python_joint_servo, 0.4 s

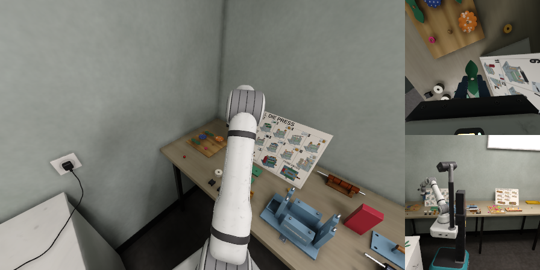R joints 45 40 76 1 64 -40, 507 -447 142, 0 1 -100, -9 -100 -1, 22. Torso joints 442. Base. Head -32 36. Camera -3 103 688, 68 -43 -59, -54 -84 0
arm.servo_j([0.789, 0.694, 1.335, 0.012, 1.119, -0.704])
arm.gripper.move(0.022)
torso.move(0.442)
base.move(0.000, 0.000, 0.000)
head.move(-0.567, 0.635)

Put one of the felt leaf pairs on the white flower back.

arm.servo_j([0.988, 0.595, 1.477, 0.004, 1.079, -0.734])
arm.gripper.move(0.015)
